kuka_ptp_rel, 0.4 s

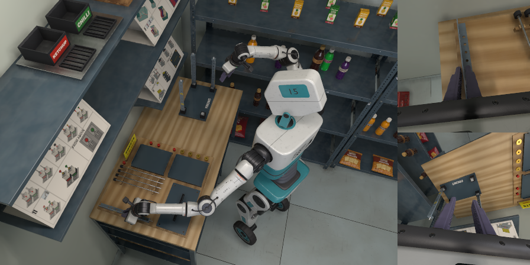R joints 131 5 -86 66 -73 103 -117, 483 4 435, 34 1 -94, -2 100 0, 40. L joints 2 65 26 49 -115 60 -21, 394 832 30, 50 28 -82, 49 -87 0, 11. Torso joints 390. Base. Camera -321 922 1727, 41 -37 -83, -67 -74 -1

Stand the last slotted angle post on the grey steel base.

R: PTP_REL {A1 -0.24, A2 0.73, A3 -0.10, A4 4.37, A5 -1.63, A6 -2.16, A7 -0.20}
R: GRIP(49.9)
L: PTP_REL {A1 -1.73, A2 1.31, A3 1.59, A4 2.16, A5 0.30, A6 1.72, A7 1.73}
L: GRIP(0.0)
